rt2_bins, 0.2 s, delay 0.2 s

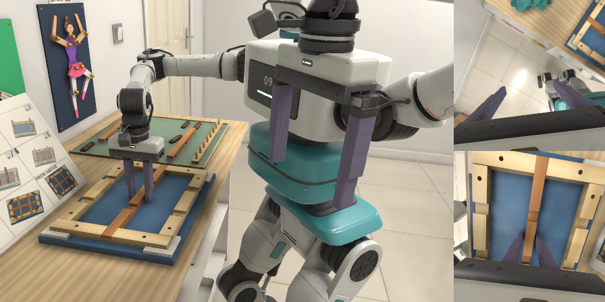R 420 -166 35, 0 0 -100, 78 -63 0, 35. L 300 322 313, 0 0 -100, 0 -100 0, 128. Base. Camera 602 649 537, -43 -80 -41, -89 46 3

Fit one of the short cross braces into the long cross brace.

0 121 119 142 128 128 128 185 128 128 128 128 128 128 0 128 128 128
